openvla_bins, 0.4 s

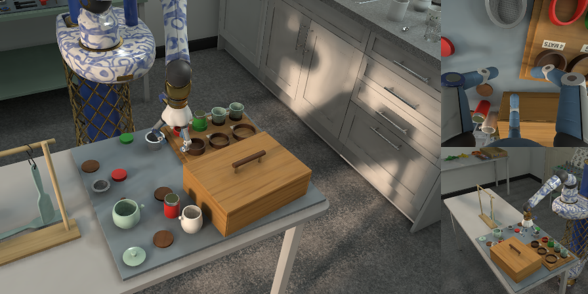R -141 -16 1364, -9 76 65, 99 1 13, 61, tips 0 -39 140, 33 19 140, -33 19 141. Base. Camera 979, 6 -76 -64

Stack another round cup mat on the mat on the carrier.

106 180 78 130 91 91 110 128 128 128 128 128 128 128 128 128 128 128 128
